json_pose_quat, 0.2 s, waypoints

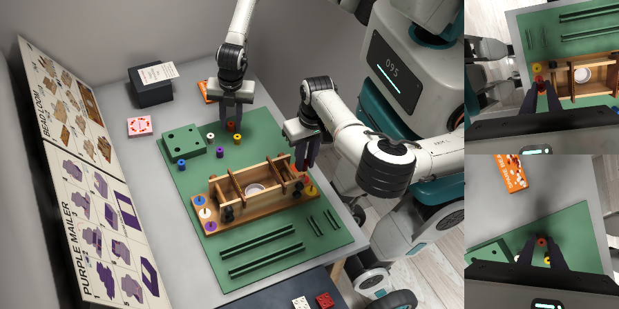R 438 -260 29, 0 0 -100, -90 45 0, 31. L 325 -4 105, 0 0 -100, 100 6 0, 21. Base. Camera 758 682 1114, -20 -60 -78, -95 32 0
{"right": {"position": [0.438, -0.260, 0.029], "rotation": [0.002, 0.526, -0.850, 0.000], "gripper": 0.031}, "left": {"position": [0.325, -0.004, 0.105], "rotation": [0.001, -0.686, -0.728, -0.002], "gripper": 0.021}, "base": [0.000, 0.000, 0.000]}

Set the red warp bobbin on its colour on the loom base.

{"left": {"position": [0.316, -0.008, 0.078], "rotation": [0.000, -0.686, -0.728, 0.001], "gripper": 0.009}}
